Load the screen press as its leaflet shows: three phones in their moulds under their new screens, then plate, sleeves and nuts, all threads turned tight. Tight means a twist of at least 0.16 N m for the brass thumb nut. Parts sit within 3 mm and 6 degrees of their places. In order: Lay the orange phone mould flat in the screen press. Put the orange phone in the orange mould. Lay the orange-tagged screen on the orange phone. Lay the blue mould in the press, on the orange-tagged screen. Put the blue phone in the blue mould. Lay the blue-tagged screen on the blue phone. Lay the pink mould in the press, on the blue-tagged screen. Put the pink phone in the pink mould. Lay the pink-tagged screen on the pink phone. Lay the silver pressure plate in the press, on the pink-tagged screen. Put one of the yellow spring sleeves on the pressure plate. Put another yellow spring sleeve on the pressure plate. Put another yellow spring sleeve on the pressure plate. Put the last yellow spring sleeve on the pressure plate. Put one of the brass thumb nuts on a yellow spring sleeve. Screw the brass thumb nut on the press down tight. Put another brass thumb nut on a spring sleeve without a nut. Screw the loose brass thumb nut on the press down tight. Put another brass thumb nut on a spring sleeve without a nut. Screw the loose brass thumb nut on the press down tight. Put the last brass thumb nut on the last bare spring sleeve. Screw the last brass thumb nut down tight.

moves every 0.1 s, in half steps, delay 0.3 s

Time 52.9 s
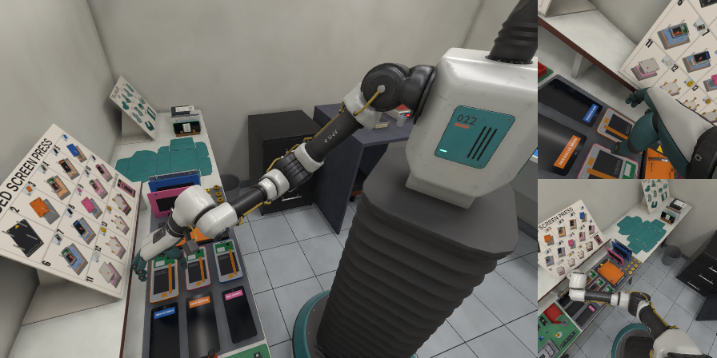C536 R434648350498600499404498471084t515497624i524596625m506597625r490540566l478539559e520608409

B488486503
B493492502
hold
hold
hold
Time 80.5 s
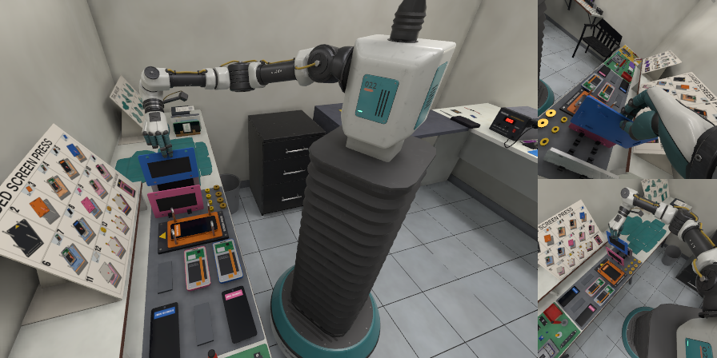C536 R417612434507598480531479407000t516540624i526553625m507553625r490543556l478542551e479563487

B530560510
B530559510
B529557509
B526551508
B522544508
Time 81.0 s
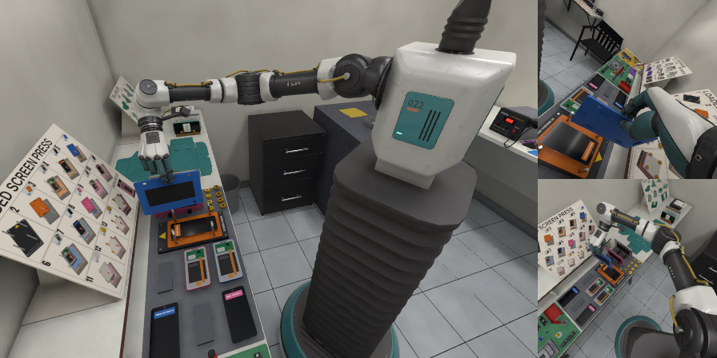C536 R429612396507598481534479408000t516540624i525553625m507553625r490543556l478542551e489563453

B517535506
B513526504
B508515502
hold
hold
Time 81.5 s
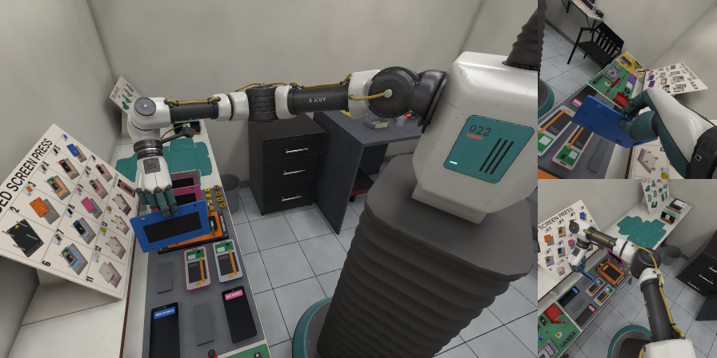C536 R441612365508598481537480409000t516540624i525553625m507553625r490543556l478542551e499563424

hold
hold
hold
hold
hold
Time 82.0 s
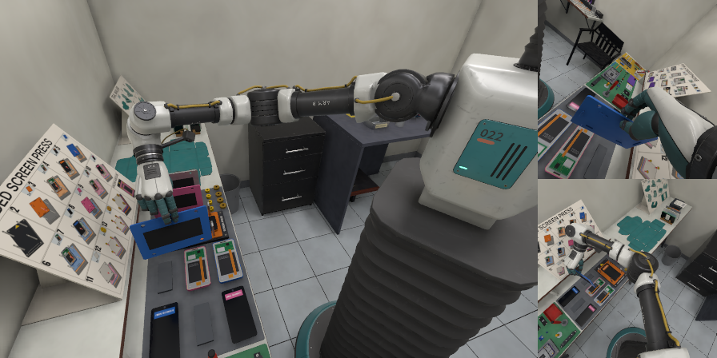C536 R442612362508598481537479410000t516540624i525553625m507553625r490543556l478542551e500563419

hold
hold
R503502505508500503500
R502506510519502507500
R502512514532504512500
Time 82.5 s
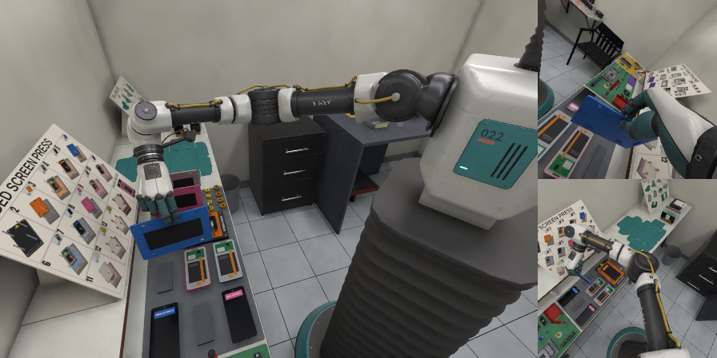C536 R443612361508598481537479409000t516540624i525553625m507553625r490543556l478542551e500563420

R499516518538504515500
R498522519541504516500t507535480i494480490m497481488
R497524521542504516500
R497524521542504516500
R497524521543504517500
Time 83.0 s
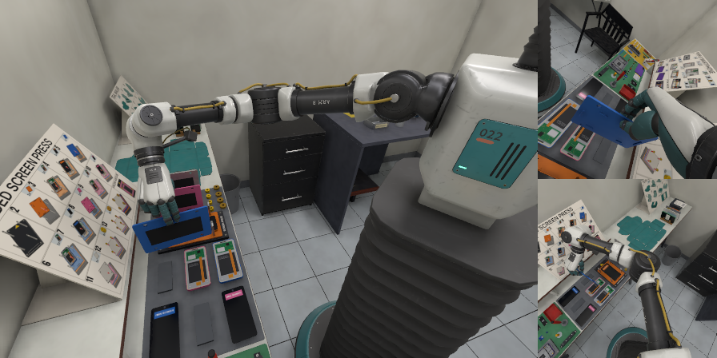C536 R442615365501600499536499407000t516540624i525553625m507553625r490543556l478542551e501562421

R497524521543504517500m498484490
R498524523542504516500
R497526526542502516500
R496528528542502516500
R495528531544502515500
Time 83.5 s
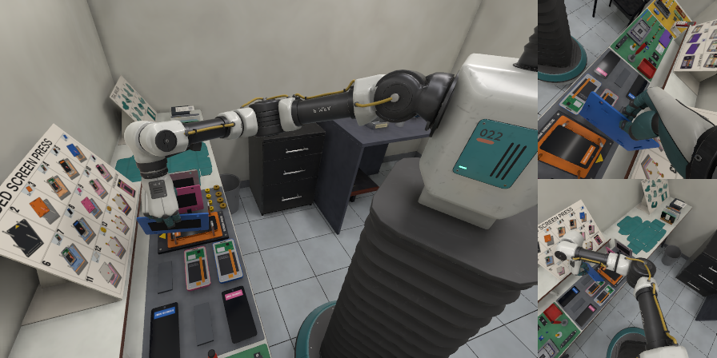C536 R440622372489593535531536412000t517540624i523554625m506552624r490543556l478542551e502572417

R495528533545500517500
R496530535544500515500t505535480
R497532537544500515500
R502534537546500514500
R507538534546498514500
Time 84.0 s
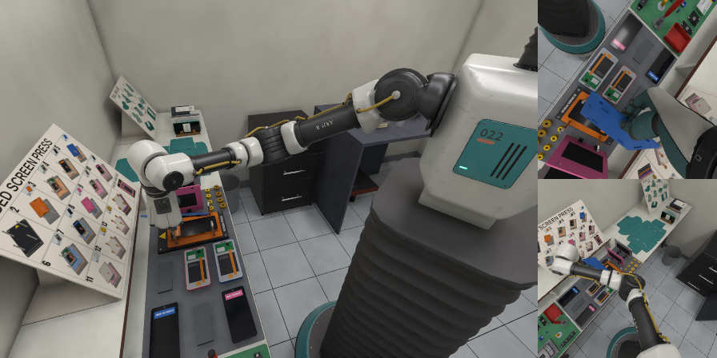C536 R437629380479573565522568431000t517540624i523554625m506552624r490543556l478542551e506587405

R513542529546498514500
R519544527544498515500
R523548520544498515500t504535480m499485491
R525546515542498514500
R522540510535500510500
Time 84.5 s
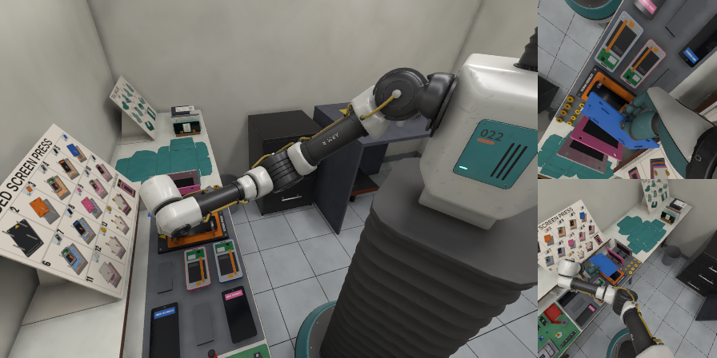C536 R437637389473541587513591461000t517540624i523554625m506552624r490543556l478542551e513600392

R518528505526500508500
R510512502513498505500
R504502500505498502500
hold
hold
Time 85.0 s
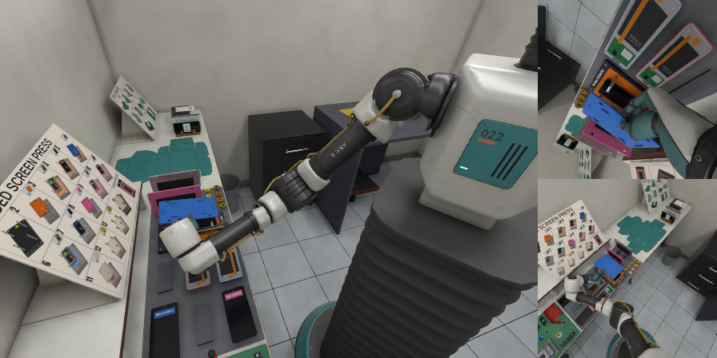C536 R442646393470510595503600491000t516540624i522554625m505552624r490543556l478542551e521608383

Rt503535480i496479489
hold
hold
hold
R500496500501500502500
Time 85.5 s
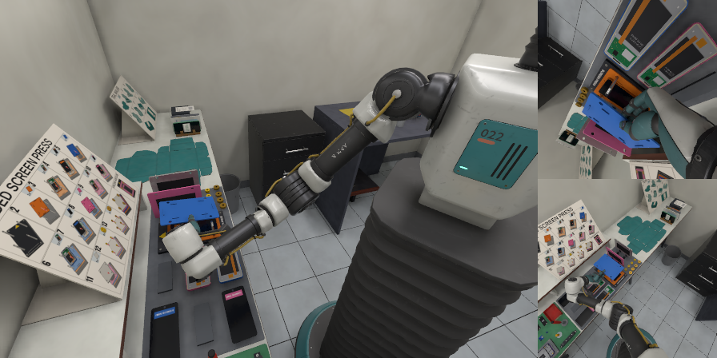C536 R442647393469508595503600493000t516540624i523554625m505552624r490543556l478542551e522608382

hold
R502496499
hold
hold
R504502500504504498500
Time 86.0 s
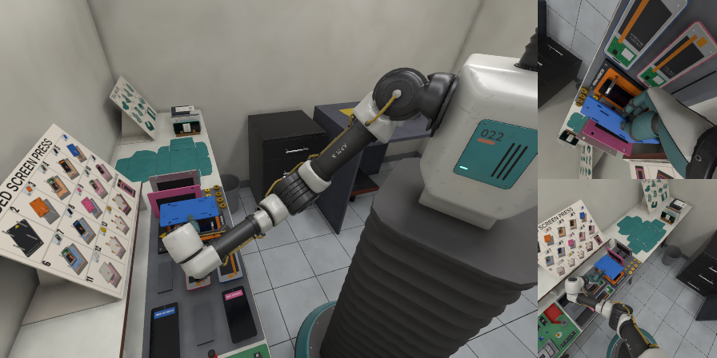C536 R442647393469507595502600493000t515539624i524552625m505552624r490543556l478542551e522608382

R505508497507508497500
R505514497507506497500
R503516497
R502518499
R502516499
R503510501t504537480i495481490m499485492
